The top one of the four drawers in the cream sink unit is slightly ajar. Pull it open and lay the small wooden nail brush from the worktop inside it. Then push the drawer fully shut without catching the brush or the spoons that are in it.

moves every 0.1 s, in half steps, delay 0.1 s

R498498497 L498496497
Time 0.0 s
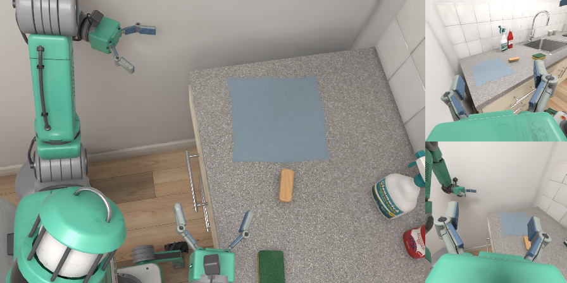C569 R510692291503507600598519495116e525684154 L466724398594507466467487406116e434651371

R498492497 L498492497
R498480497e502482503 L498478497e501484502
R498462497e502466503 L498462497e501466504
R498448497e500452503 L499448498e501456502
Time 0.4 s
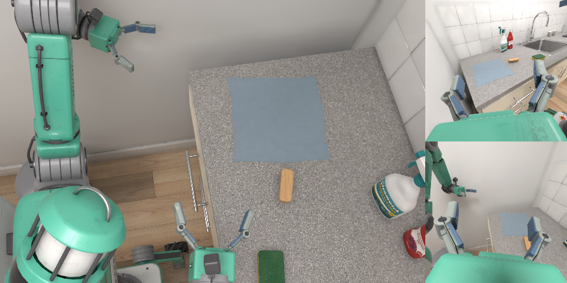C569 R510690291503507600598520495116e524682154 L466721398594507466467486406116e434650370

R498444497e494448502 L499444498e501454494
R498450497e497454502 L498450497e500458497
R499456496e502460503 L498456497e501460502
R500458497e502462503 L498458497e501462504
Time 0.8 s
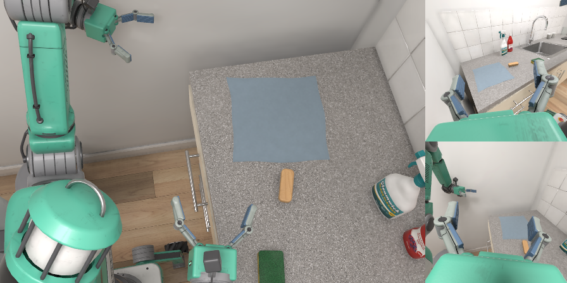C569 R509679291503507600598520495116e524672154 L466711398594507466467487406116e434640369

R499460498e504462505 L499458498e501462504
R498470497e509470506 L498468497e502466513
L498484497
hold
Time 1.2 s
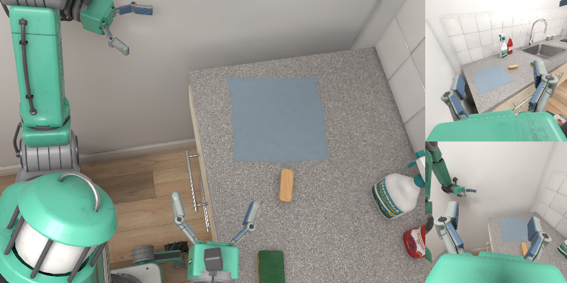C569 R510672291504507600598520495116e524664154 L466704398594507466467487406116e434632370

hold
hold
hold
L509516488496498505500
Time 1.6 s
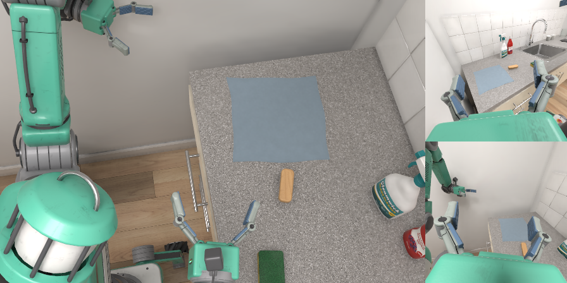C569 R510673291503507600598520495116e525664154 L466704398594507466467487406116e434631371

R498496497 L522540479491498514500
L534564469487496522500
L541578464483496528500
L543584460482496529500e565528517
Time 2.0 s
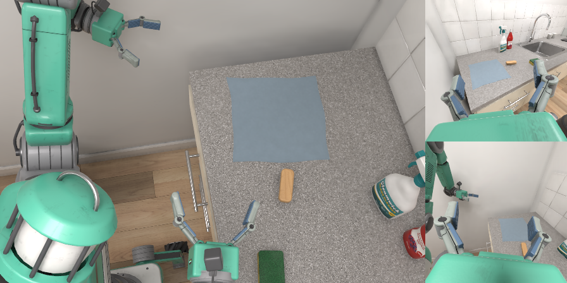C569 R510673291504507600598520495116e525664154 L472715394593516467472476407116e439633372

L540586460480494530500e566532515
L536584461480494530500e561534514
L532582459477494530500e556536515
L530580460476492528500e552538516
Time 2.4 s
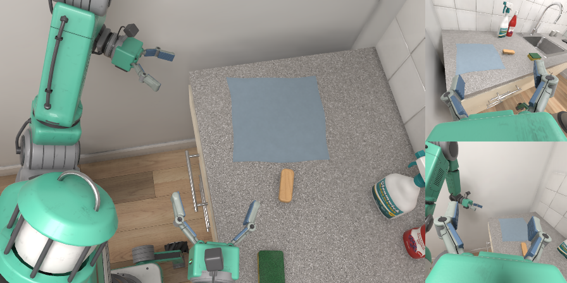C569 R510673291504507600598520495116e525664154 L481734386590530467482457412116e452639375

L526578461478490527500e548540517
L522576463478490527500e545542516
L520574463476490525500e540544517
L517570462475490524500e536546521
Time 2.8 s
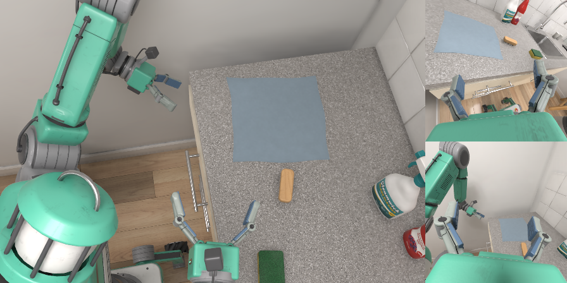C569 R510673291503507600598520495116e525664154 L487751378585541467498440420116e462647379

L512568463475488524489e531546522
L508564467474486522500e527546522
L505562466474486522479e521550522
L500560467473486520500e520550523
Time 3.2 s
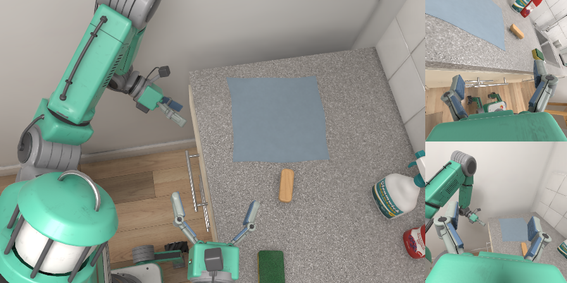C569 R510673291503507600598520495116e525664154 L490767371581548466516426434116e468658384

L498558467473484520469
L494554469474482519500
L493550470475482516491
L488548471475482516500
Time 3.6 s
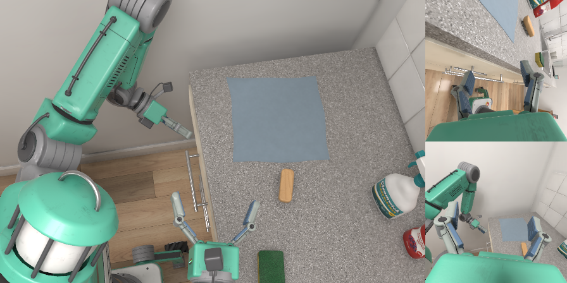C569 R510673291503507600598520495116e525664154 L490779365578552465534419453081e470669390

L484546472475480516490e498556527
L480542473474478515500e496554528
L478538474474478515491
L476536475474480512500
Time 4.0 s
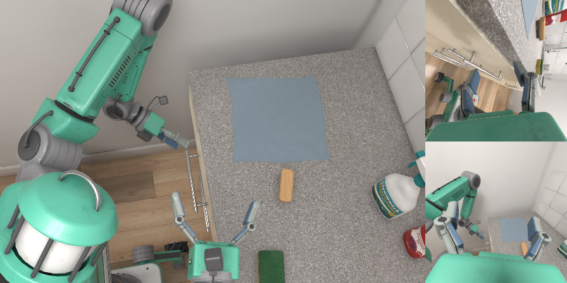C569 R510672291503507600598520495116e525664154 L487790359577554467548416476061e469680397

L474536475474478512491
L472534476476478511500
L472528479477480510496
L477520482482484509500
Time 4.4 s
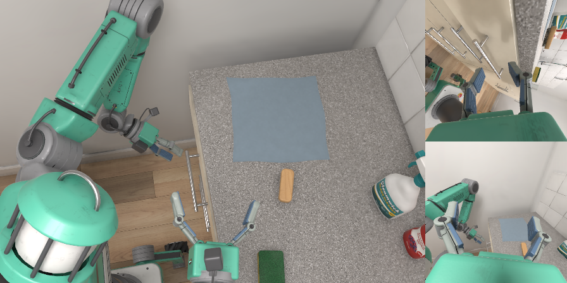C569 R510673291503507600598520495116e525664154 L481798354578554469557418500044e464693403

L485514486486490505500
L491506492492494503500
L498500497498498501500
hold
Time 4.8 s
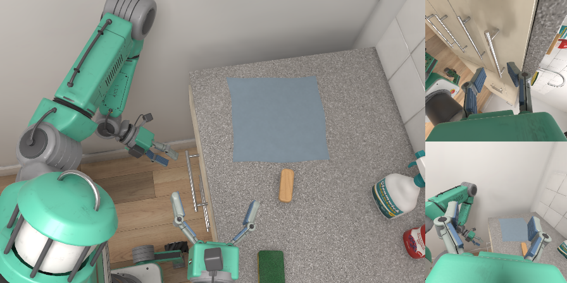C569 R510672291503507600598520495116e525664154 L479801352578555470560421511043e459699406

hold
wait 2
L498494497
L496494495
hold
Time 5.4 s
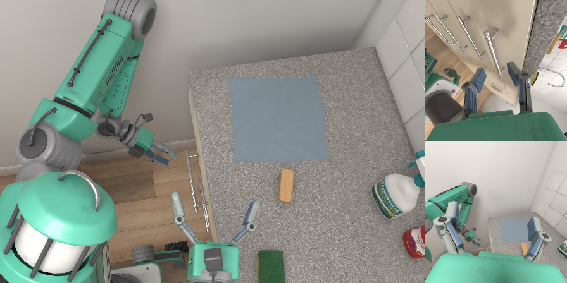C569 R510672291503507600598520495116e525664154 L479801352578555470560421511043e459699406

hold
hold
L516512491500500500497e512514496
L533528480500500500493e522530493
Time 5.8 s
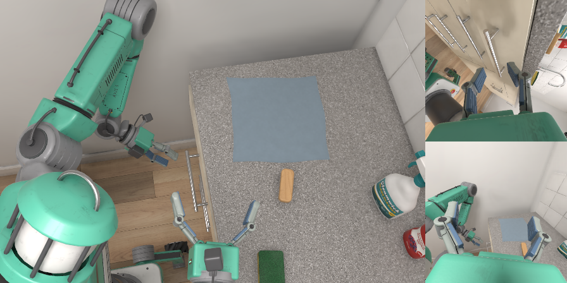C569 R510672291503507600598520495116e525664154 L479801352578555470560421511043e459699406

L546538475
L551540474
L545534476
L536526481
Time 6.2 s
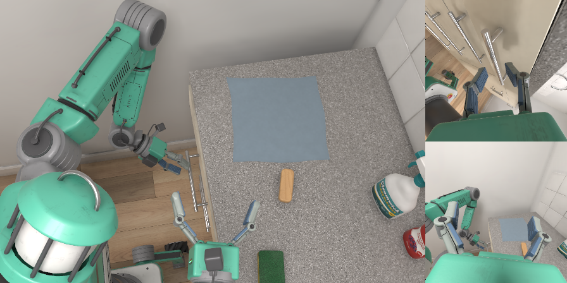C569 R510673291503507600598520495116e525664154 L489810347578555470560421511036e464707405

L529520486
L525516486
L514506492500498500500
L503500498
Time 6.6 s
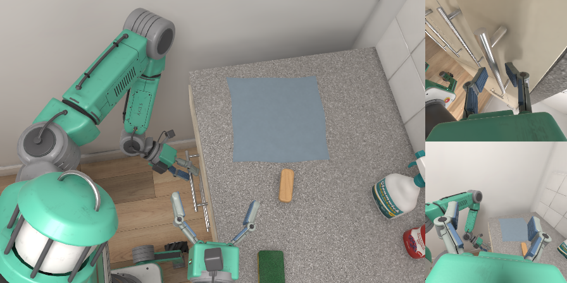C569 R510673291503507600598520495116e525664154 L495814345578555470560421511036e469712402

L499496498500500500500
L499496498500500500463
hold
hold
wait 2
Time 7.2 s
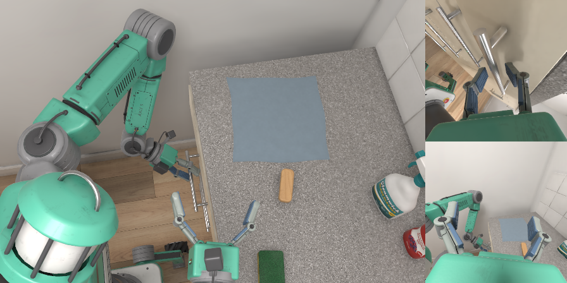C569 R510673291503507600598520495116e525664154 L496814345578555470560421512036e469712402

hold
hold
hold
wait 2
R510518503497498500500 L478498494
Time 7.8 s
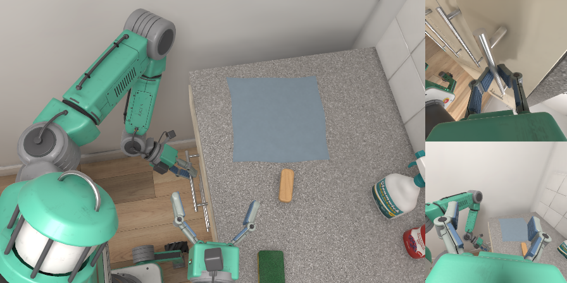C569 R510673291503507600598520495116e525664154 L496814345578555470560421512009e469712402

R524542509494496499500 L457498490e492516503
R539566516492494499500 L432498486e483524508
R546578521489494498500 L417498482e476532511
R548588521486494498500 L406498481e470538513
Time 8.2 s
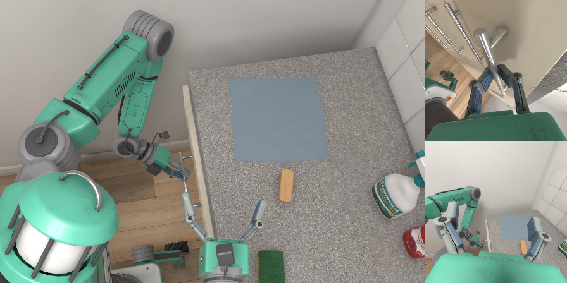C569 R515681294501511599598519497116e528668156 L489814343579554470559420511009e467715403

R550590520486494498500 L400498480e466544511
R550590520485496496500 L400498480e466548508
R552590519485496496500 L402498479
R549592518482498496500 L402498479
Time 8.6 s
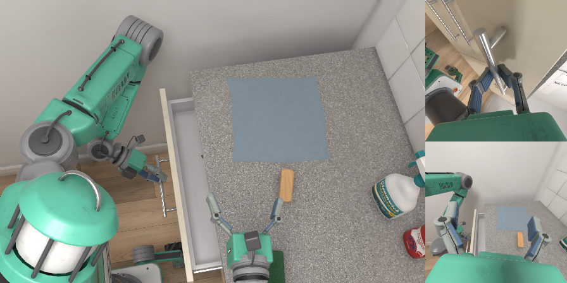C569 R526701299497521598598517499116e532674162 L470814340579554470559420512009e460725405

R550592517482500496491 L402498479
R548590517481502494500 L411498481
R549592516479504496479 L424498482e470540497
R549592516478506494500 L445498486e482530496
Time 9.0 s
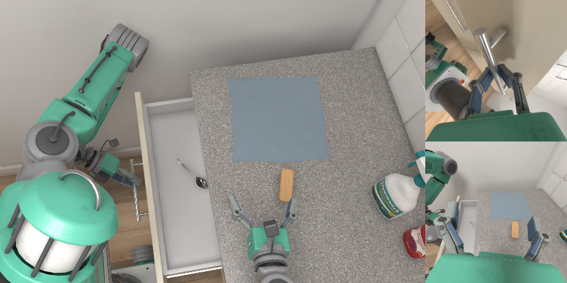C569 R537721303497534594599514498116e535676171 L451814336579554470559420512009e450735406

R549594516477506492473 L462498489
R548594514477506492500 L481498492
R548594514477508492488 L491498494
R547592512476510491500
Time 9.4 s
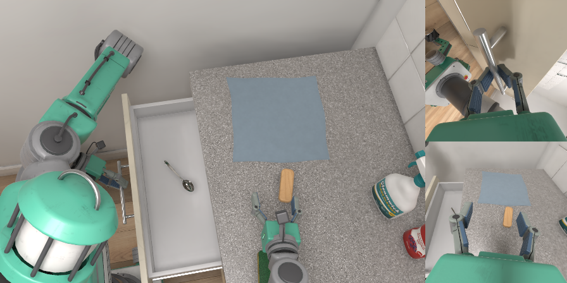C569 R548742307502549587599509493082e535676185 L442814335578555471560421512009e446741405

R543586510476510491494
R533566508481510492500
R521544504486508495500
R510520497492504496500
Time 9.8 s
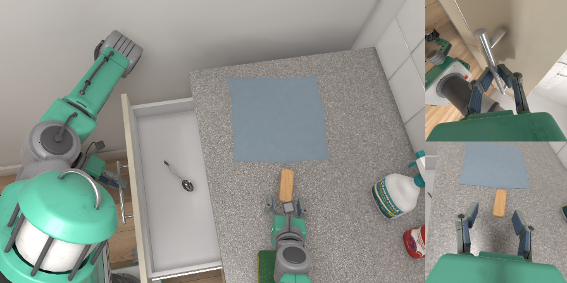C569 R557760311510562578599502486066e534678200 L442814335578555470560421512009e446741405

hold
R498496497
hold
R498500501500500500497
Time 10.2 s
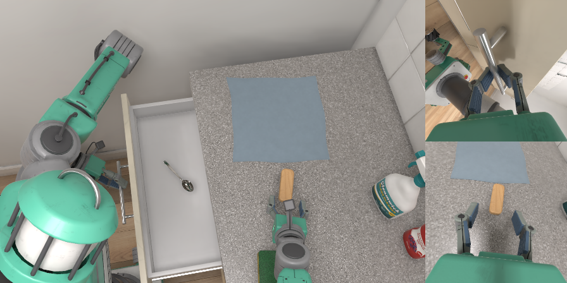C569 R559763311512564576599500484066e533677204 L442814335578555470560421512009e446741405

R504514512
R509530528503500500500
R511542542503498500493
R512548546503498500500
